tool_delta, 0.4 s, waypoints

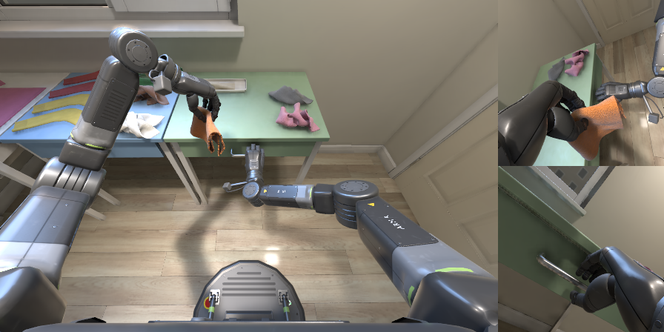R 7 613 487, 0 67 74, 0 -74 67, 28, tips 15 26 124, 21 69 125, 4 70 125, -12 70 122, -28 72 109. L -123 343 415, 0 100 0, -87 0 -50, 6, tips 14 -40 123, 21 -60 125, 4 -62 125, -13 -57 122, -28 -57 109. Base. Head 0 48. Camera 1290, 0 82 58, 100 0 0

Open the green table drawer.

R501500509500501500487t501512497i500493499m500496499r500498500l500498500 L500500500500500500494t503485494i499511496m500504499r500501500l500499500 E499500
